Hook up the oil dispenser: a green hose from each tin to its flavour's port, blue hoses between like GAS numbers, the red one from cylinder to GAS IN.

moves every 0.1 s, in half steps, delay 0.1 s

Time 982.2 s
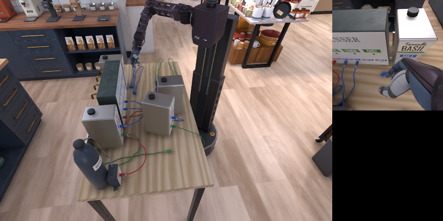C545 R445685545538570440417554511015t513520604i513559605m506537562r492533555l482533550e473605622

R513598463470466512500
R500600478474476525500
R487600494481484538500
R480596510491492547500
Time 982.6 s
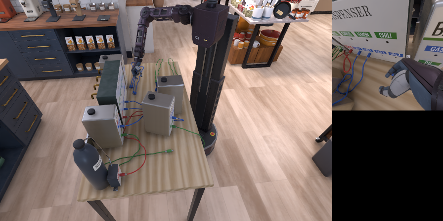C545 R447705539546563437413545482015t513520604i513559605m506537562r492533555l482533550e466614610

R472592526500498553500
R472582534508500553500
R477566537511502549500
R482550534514502540500
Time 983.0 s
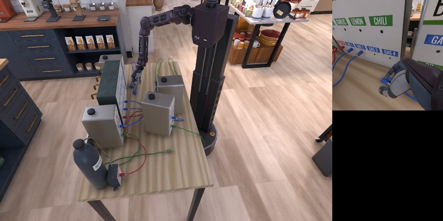C545 R441723544524575438403513479015t513520604i513559605m506537562r492533555l482533550e465626602

R489534527512502528500
R495518515507502515500
hold
R500500500500500502500
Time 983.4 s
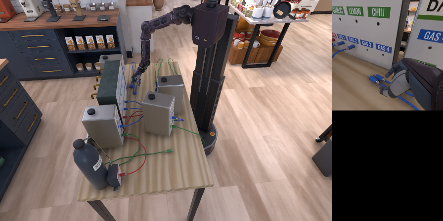C545 R438729549510582443402498480015t513520604i513559605m506537562r492533555l482533550e466633599

hold
hold
hold
hold
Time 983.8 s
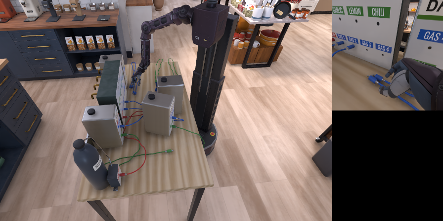C545 R438729549509582443402497480015t513520604i513559605m506537562r492533555l482533550e466633599

hold
hold
hold
hold
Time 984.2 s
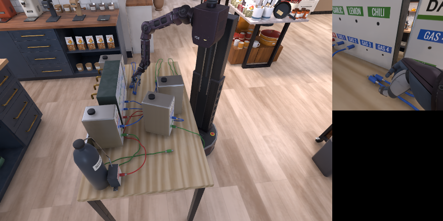C545 R438729549509582443402497480015t513520604i513559605m506537562r492533555l482533550e466633599

hold
hold
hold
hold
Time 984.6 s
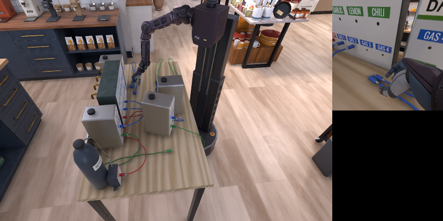C545 R438729549509582443402497480015t513520604i513559605m506537562r492533555l482533550e466633599

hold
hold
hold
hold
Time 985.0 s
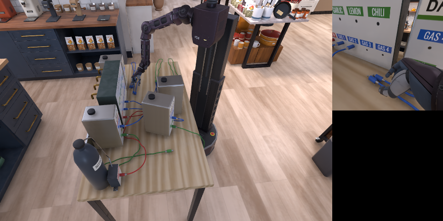C545 R438729549509582443402497480015t513520604i513559605m506537562r492533555l482533550e466633599

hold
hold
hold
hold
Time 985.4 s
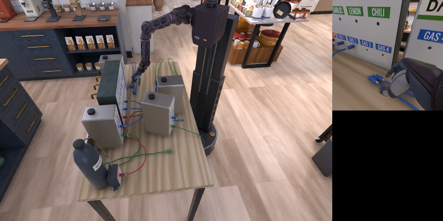C545 R438729549509582443402497480015t513520604i513559605m506537562r492533555l482533550e466633599

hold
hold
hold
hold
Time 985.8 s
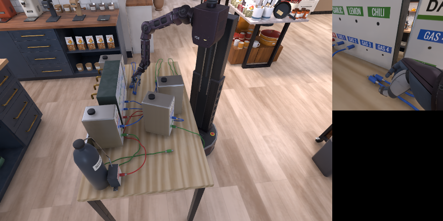C545 R438729549509582443402497480015t513520604i513559605m506537562r492533555l482533550e466633599

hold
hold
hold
R502500500
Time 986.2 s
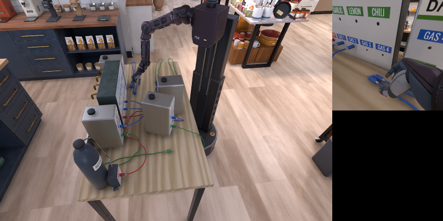C545 R438729549509582443402497480015t513520604i513559605m506537562r492533555l482533550e466633599

R502508500
R502520500
R502532500
R502540498
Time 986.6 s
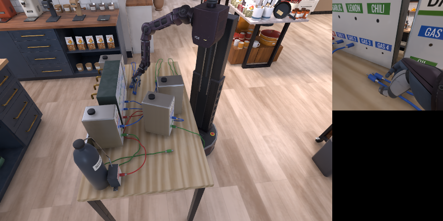C545 R437732549510582443402497480015t513520604i513559605m506537562r492533555l482533550e467635598

R502538498
R502530500502502502500
R502520500
R502512500
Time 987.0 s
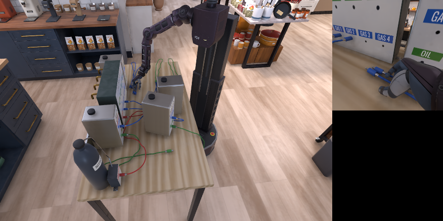C545 R438739549509582443402497480015t513520604i513559605m506537562r492533555l482533550e469641593

R506506501
R513502502t499500500
R523502502500498500500
R533502504t497498500
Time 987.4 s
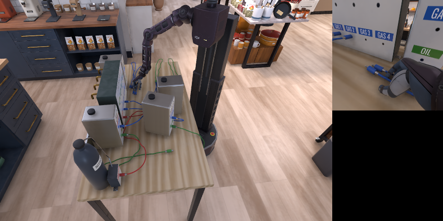C545 R439740549509582443402497481013t514522604i513559605m506537562r492533555l482533550e470643593

R548502505500494500500t497497500
R558500507502488500500
R567500508502484500500t496495501
R571502507500480500500t496494501
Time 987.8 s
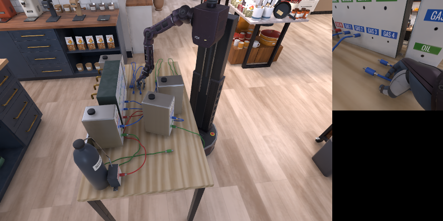C545 R448740550512582444403497475013t514522604i513559605m506537562r492533555l482533550e470642595

R571502507500478500500
R569502509500480498500
R569502511500482498500t496493501
R568502513500482500500
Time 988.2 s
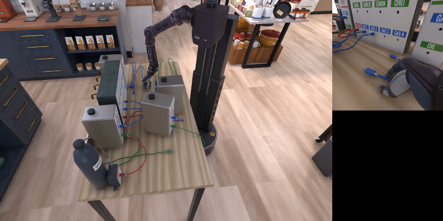C545 R461740552519582446407497463013t513522604i513559605m506537562r492533555l482533550e471641598

R566502516500484500500t496493501e505504503
R566502516500484500500
R560504513500486500500t496493501
R551504511502488500500
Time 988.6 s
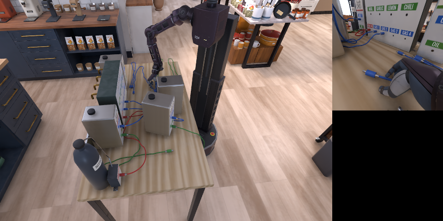C545 R474740555525582448412497453015t513521604i513559605m506537562r492533555l482533550e472642600

R540504509502490500500
R527504505
R517504503500496500500t495492501
hold
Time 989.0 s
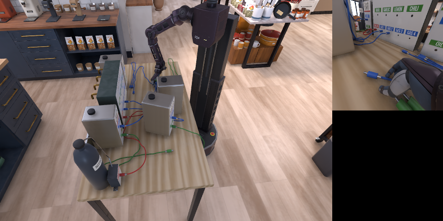C545 R480740557527582450414497449014t513521604i513559605m506537562r492533555l482533550e473642601

hold
Rt495491501
hold
hold
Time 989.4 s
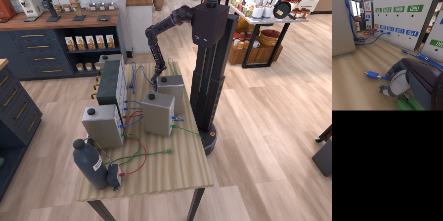C545 R480740557528582450415497448014t513522605i513559605m506537562r492533555l482533550e473642601

Rt494490500
R506502499
R504500499
R500496500
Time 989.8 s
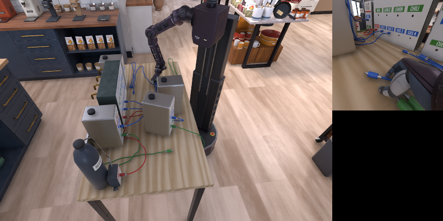C545 R480739557528582450415497448017t512519605i513559605m506537562r492533555l482533550e473642601

R494488499500502500500
R487482496
R476478492498508500500t502504500
R464476491498512498500t504507500
